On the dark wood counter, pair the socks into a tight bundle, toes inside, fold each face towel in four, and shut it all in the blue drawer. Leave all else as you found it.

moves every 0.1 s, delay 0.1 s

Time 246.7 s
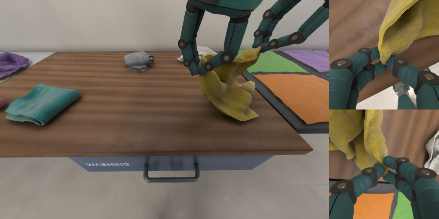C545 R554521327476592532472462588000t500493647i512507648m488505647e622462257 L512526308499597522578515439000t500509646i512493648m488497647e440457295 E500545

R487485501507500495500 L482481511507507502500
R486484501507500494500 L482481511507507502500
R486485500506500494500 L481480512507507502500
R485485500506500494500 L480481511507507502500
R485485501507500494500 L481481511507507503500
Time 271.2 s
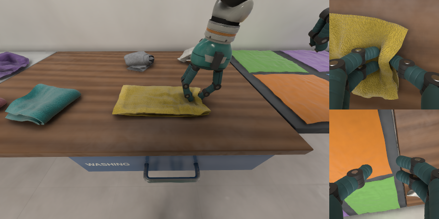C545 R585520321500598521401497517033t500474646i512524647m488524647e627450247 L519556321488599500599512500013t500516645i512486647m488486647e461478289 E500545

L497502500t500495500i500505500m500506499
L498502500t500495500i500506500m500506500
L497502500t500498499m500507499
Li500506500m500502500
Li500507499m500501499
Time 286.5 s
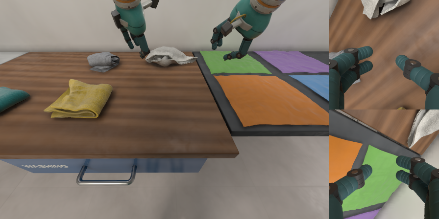C545 R545532353495579561449445566033t500474646i512524647m488524647e606474273 L478533354494582558555551434031t500525645i512476647m488476647e418464287 E500545

R482507514506509505500 L505505510507511506500
R483506513505509505500 L504505509507510505500
R485505512504507504500 L503504508506509504500
R487505510503506503500 L502503506505507504500
R489504508503505502500 L502503505504506503500
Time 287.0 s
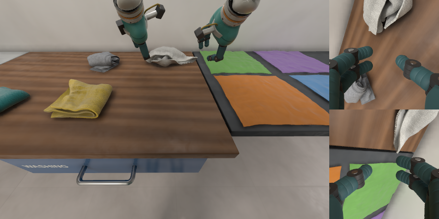C545 R536535360499573569464436568033t500474646i512524647m488524647e596482277 L480535359499574568537563432031t500525645i512476647m488476647e419465288 E500545

R493502505502504502500 L502502504503504502500
R496502503 L501502503502503502500
R498501502501501501500
hold
hold
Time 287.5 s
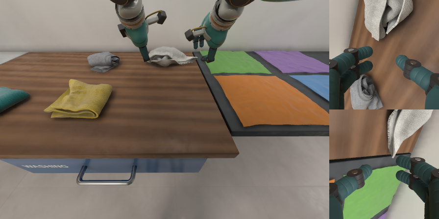C545 R533536363500571570469433568033t500474646i512524647m488524647e594484278 L481536360500571571530567433031t500525645i512476647m488476647e419466288 E500545

R500501502t500504500i500496500m500496500 L501500501t500496500i500504500m500504500
R499503505t500504499i500497499m500497499 L501501504501499499500t500497499i500503499m500503499
R498505508500501501500t500503500i500497500m500497500e494499503 L502503507t500497500i500503500m500503500
R498506511501501501500t500505499i500496499m500497499 L503504509501499499500t500496499i500503499m500503499
R498507514501501501500t500510497i500492498m500493498 L504505511502499499500t500492498i500506499m500506499
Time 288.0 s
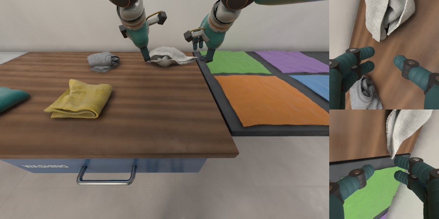C545 R533538365500571571471432568026t500478645i512521646m488521646e591484279 L481537363500570571532568433025t500522645i512479646m488479646e421468288 E500545

R498509515501502502500t500502500i500498500m500499500 L503506513502499499500t500499500i500501500m500501500
R498509516501502502500t500498501i500501501 L504506514502499499500t500502501i500499501m500499501
R498509517501502502500t500495502 L504505514502499499500
R497509517501502502500 L504506513502499498500
R497509516 L503506514503499498500
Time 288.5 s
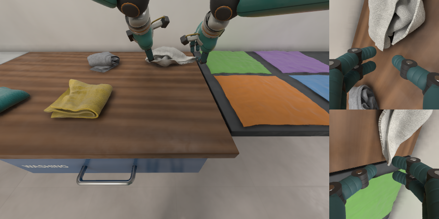C545 R532542373500570572474431567022t500480645i512519646m488519646e586487281 L483540369500568574534569436022t500520645i512481646m488481647e425471289 E500545

R498508515501501501500 L503505512
R499507513501501502500 L503504510502499499500
R499506510501501502500 L503503509
R499505508501501501500 L503503507501499499500
R498504506 L502502505
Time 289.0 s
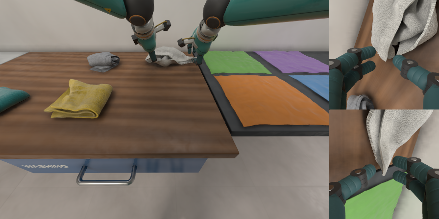C545 R531546380500569573478429567023t500479646i512520647m488520646e578489282 L485542375500565576537570439023t500521645i512480647m488480647e430475289 E500545

R499502504 L501502504
R499501502 L500501502501500500500
hold
hold
L500500500
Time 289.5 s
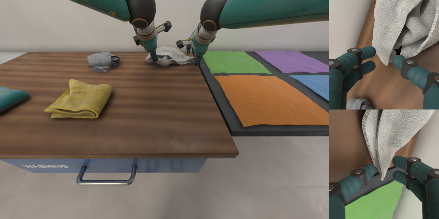C545 R530547382500568573479429567023t500479646i512520647m488520646e576490283 L485543377500564577538571441023t500521645i512480647m488480647e432476289 E500545

R501500500
hold
hold
R500501501 L500501501
R500502502500501500500 L500502502
R500502503 L500503503
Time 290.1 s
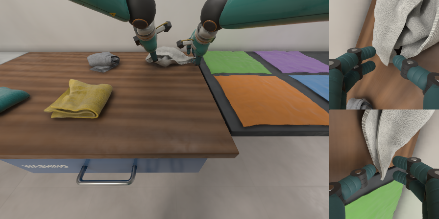C545 R530548383500568573479429567023t500479646i512520647m488520646e576490283 L485543377500564577538571441023t500521645i512480647m488480647e432476289 E500545

R501502503 L500504504
R501503505 L500504506
R500504506500500501500 L500505507
R500503506 L500505507499500500500
R501502506 L500505507
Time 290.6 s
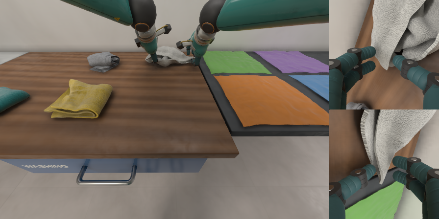C545 R531549385500568573480428567023t500479646i512520647m488520646e573490283 L486545380500564577538571441023t500521645i512480647m488480647e435478289 E500545

R500501507 L500503507
R499501506 L500503506
R500501505 L500503505
R501500505 L500502504
L500501503
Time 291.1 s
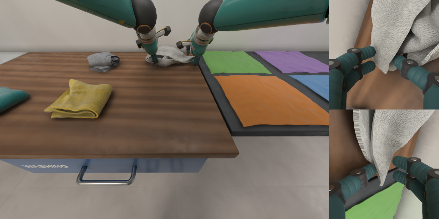C545 R531550388500568573480428567023t500479646i512520647m488520646e569490284 L486547384500565576538571440023t500521645i512480647m488480647e439479288 E500545

R500500502 L500501502
hold
hold
hold
R500499502t500505500i500495500m500496501 L500500502t500495500i500505500m500506500
R500499504 L499500503501500501500
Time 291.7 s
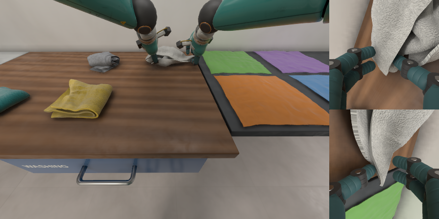C545 R531550389500568573480428567023t500479646i512520647m488520646e567490284 L486548384500565576538571440023t500521645i512481647m488480647e440480288 E500545

R500500504t500505500i500495500m500496500 L499500503t500495500i500505500
R500500504t500505500i500495500m500494500 L499501502t500495500i500506500m500506500
R499500503t500505500i500495500m500494500 L500501501t500495500i500505500m500506500
R500500502t500505500i500495500 Lt500495500i500506500m500506500
R500500501t500505500i500495500m500494500 Lt500495500i500506500m500506500
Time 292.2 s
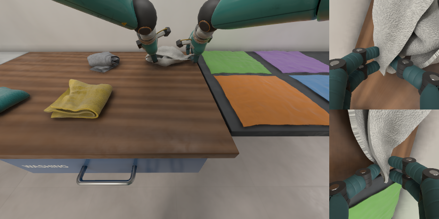C545 R531549391500568573480428567009t500487646i512513647m488513647e564490284 L485548386500564577537571441009t500514646i512487647m488488647e441481288 E500545

Rt500505500i500495500m500494500 L500500500t500495500i500506500m500506500
Rt500505500i500495500m500494500 Lt500495500i500506500m500506500
Rt500505500i500494500m500494500 Lt500494499i500507499m500507499
Rt500506499i500494499m500493499 Lt500497499i500508499m500507499
Rt500507499i500493499m500493499 Lt500493497i500506497m500507497
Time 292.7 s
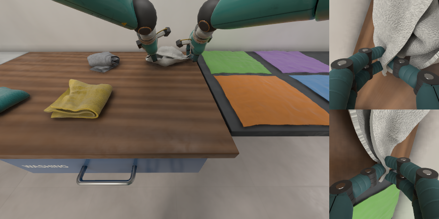C545 R531549391500568573480428567000t500492647i512507648m488507648e564490285 L485548386500564577537571441000t500511647i512493648m488494649e441481288 E500545

Rt500506497i500494497m500494497 Lt500486494i500511495m500512495
Rt500513494i500489495m500489495 Lt500480490i500515492m500515492
Rt500519490i500484492m500484492 Lt500479490m500516492
Rt500520489i500484492m500484492
Rt500520490
Ri500485493
hold
R500496499500500499500 L499496500
R499492497 L498492498499500500500
R498486494500499499500 L498486496498500500500
R497482492499499499500e516489503 L497482495498500500500
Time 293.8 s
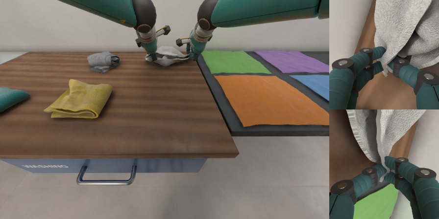C545 R531548391501568573479429567000t500493646i512505647m488505648e565489285 L485546385500564577537571440000t500510647i512494648m488495648e440479288 E500545

R497477490498499498500 L496477493498500499500
R496473487498498498500 L495475491497500499500
R496472486498498498500 L495473490497500500500
R496473485498498498500 L496474489497500500500
R496474484498498498500 L496475488
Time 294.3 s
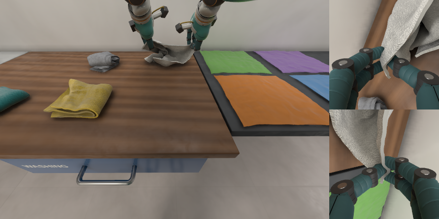C545 R529533384501570571474431568000t500493646i512505647m488505647e577481285 L483532380500568573537568437000t500510647i512494648m488495648e429467290 E500545

R497474484498498498500 L495474487498500499500
R497473484498498498500 L496475485497500499500
R498473483498498498500e513482500 L496474485498499500500
R498474481498498498500 L496475484498499500500
R498475481498498498500 L496475483498499499500
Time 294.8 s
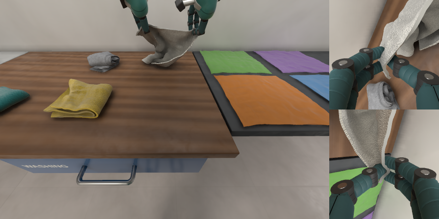C545 R527520376501572569470434569000t500494646i512505647m488505647e583474285 L480520373500570571538565435000t500510647i512494648m488495648e422459289 E500545

R498475481498498499500 L496476482498499499500
R498476480499498498500 L496477481498500500500
R498478479498498498500 L497479481498500500500
R499479479498498498500 L498479481498499499500
R499481478 L497481480497499499500
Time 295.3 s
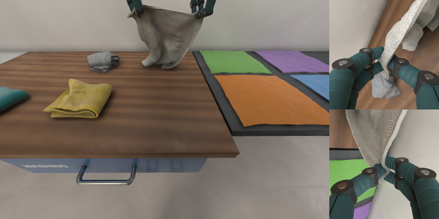C545 R526507365501574567465437570000t500494646i512505647m488505647e588467284 L478507363501573569540563433000t500510647i512494648m488495648e415450286 E500545

R499482478499499499500 L498482479
R499483477498499499500e507486497 L498483478498500500500
R499483476498499499500 L498484477
R500484475498499499500 L498484477498499500500
R500486474498499499500 L498486476
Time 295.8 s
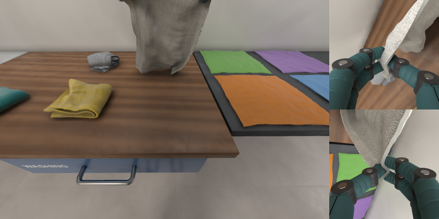C545 R525497352501576566462440570000t500494646i512505647m488505647e593460283 L477497352501575566541560431000t500510647i512494648m488495648e409443283 E500545

R500485473499499499500 L499485475498500500500
R500486472499499499500 L498485473498500500500
R499487472498499499500 L498487472
R500488472 L499488472498499500500e494487493
R500490474499500499500 L499490475e495487493
